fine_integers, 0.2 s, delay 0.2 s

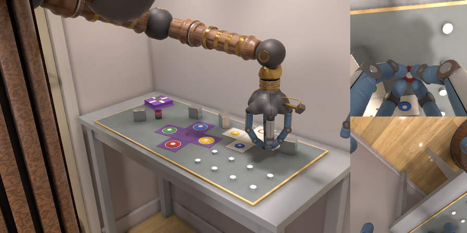R 483 -572 242, 0 0 -100, 0 100 0, 195, tips 0 -110 179, 109 0 179, 0 109 179, -109 0 179. L 591 -182 76, 0 0 -100, -75 -66 0, 14, tips 0 17 178, 17 0 178, 0 -17 178, -19 0 178. Camera -241 -773 598, 57 72 -39, 76 -64 -7
48289,-57215,24168,-1,-31393,-35,19540,0,-10960,17892,10940,2,17898,0,10939,17899,-10940,2,17898,59136,-18209,7646,28565,-13014,28,1417,0,1724,17796,1702,28,17808,-1,-1653,17758,-1900,-35,17760

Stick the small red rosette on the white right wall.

48255,-57277,24163,-22,-31397,-36,19540,0,-10955,17894,10935,2,17900,0,10935,17900,-10935,2,17900,66241,-12015,6803,28933,-12312,-26,1180,0,1665,17766,1400,23,17632,-5,-1471,17671,-1699,-44,17668
